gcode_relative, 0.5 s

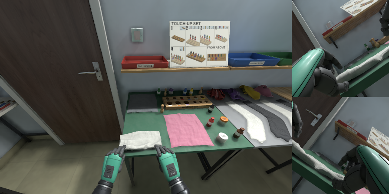R 390 -55 780, 78 27 -57, 54 18 82, 21, tips 15 22 124, 15 72 126, 6 44 74, -10 40 66, -21 39 59. L 390 112 776, 80 -17 -57, -56 10 -82, 21, tips 15 -22 125, 16 -71 125, 6 -43 74, -10 -40 66, -21 -39 60. Base. Head 0 28. Camera 153 0 1297, 81 0 -59, 0 -100 0

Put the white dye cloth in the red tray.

T1 G91 G1 X4.5 Y0.9 Z-2.7 A0.0 B0.0 C0.0 S20.9
T2 G91 G1 X12.1 Y-3.5 Z-2.1 A0.0 B0.0 C0.0 S20.2
